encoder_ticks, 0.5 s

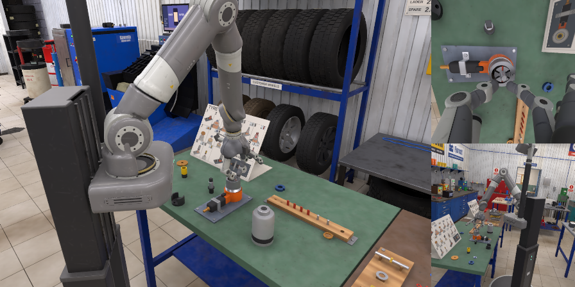R joints -13 36 29 128 -53 21 39, 397 297 135, 7 12 -99, 79 60 13, 14, tips 0 -21 176, 30 121 160, 0 16 178, -30 120 161. Torso joints 919. Base. Camera 229 -784 752, 8 91 -40, 100 -9 -2
1898,2454,2383,3500,1441,2292,2496,14,0,-21,176,30,121,160,0,16,178,-30,120,161,919,0,0,2048

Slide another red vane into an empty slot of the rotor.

1941,2425,2434,3503,1475,2333,2443,13,0,-19,176,30,124,157,0,17,178,-30,125,157,919,0,0,2048
